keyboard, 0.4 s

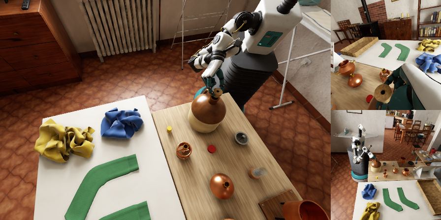R 260 528 435, 36 68 -64, -87 0 -49, 22, tips 15 20 124, 15 70 125, 6 45 63, -10 43 56, -22 42 51. Base. Camera 794, 4 85 53, 100 -5 0

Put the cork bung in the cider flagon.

> a1 f15 x15
